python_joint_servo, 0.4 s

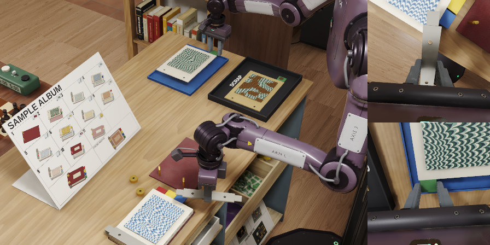R joints 26 28 29 41 -36 -75 -69, 480 -568 53, -1 0 -100, 90 -43 0, 31. L joints 1 9 -20 97 62 -100 138, 419 216 98, -1 0 -100, 0 -100 0, 29. Torso joints 927. Base. Camera 338 1197 1204, 11 -75 -65, -99 -15 0
right.servo_j([0.457, 0.497, 0.512, 0.713, -0.625, -1.308, -1.202])
right.gripper.move(0.031)
left.servo_j([0.013, 0.166, -0.350, 1.698, 1.087, -1.752, 2.416])
left.gripper.move(0.029)
torso.move(0.927)
base.move(0.000, 0.000, 0.000)

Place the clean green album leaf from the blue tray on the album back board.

right.servo_j([0.301, 0.302, 0.624, 1.098, -0.809, -1.495, -1.068])
right.gripper.move(0.000)
left.servo_j([0.013, 0.165, -0.350, 1.698, 1.087, -1.751, 2.416])
left.gripper.move(0.000)
